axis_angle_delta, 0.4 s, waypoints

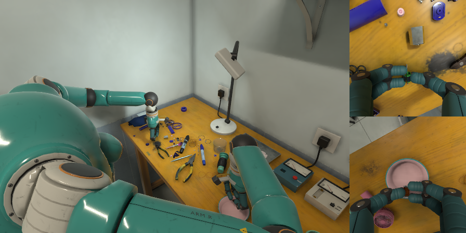R 466 -233 67, 0 0 -100, 37 93 0, 4, tips 0 -13 130, 12 8 131, -12 8 131. L 456 311 -3, -2 1 -100, -63 -78 1, 5, tips 0 12 127, 12 -9 128, -12 -11 128. Camera 81 -499 690, 45 71 -54, 83 -56 -5

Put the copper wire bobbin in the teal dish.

right position: 0.0 0.1 0.0; rotation: -0.95 0.27 -0.17 0.1; gripper: 0.0; thumb: 0.0 0.7 -0.4; index: 0.0 -0.5 -0.3; middle: 0.0 -0.5 -0.2
left position: -0.2 0.1 -0.6; rotation: 0.09 0.99 0.13 0.3; gripper: 0.0; thumb: 0.0 -0.5 -0.2; index: 0.0 0.3 0.0; middle: 0.0 0.5 -0.1
